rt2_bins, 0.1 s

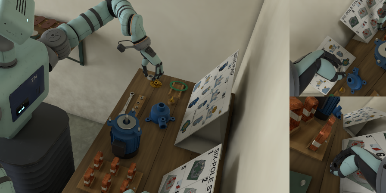R 596 -142 15, 0 0 -100, 34 94 0, 17, tips 13 24 104, 20 53 105, 5 54 105. L 478 239 266, 0 0 -100, -99 12 0, 19, tips 13 -21 104, 20 -53 105, 5 -54 105. Base. Camera 693 -603 938, -20 72 -67, 94 33 8

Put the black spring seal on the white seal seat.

0 128 128 131 128 128 128 247 128 128 128 128 128 128 128 128 128 128 128 128 128 128 128 243 128 128 128 128 128 128 128 128 128 128 128 128
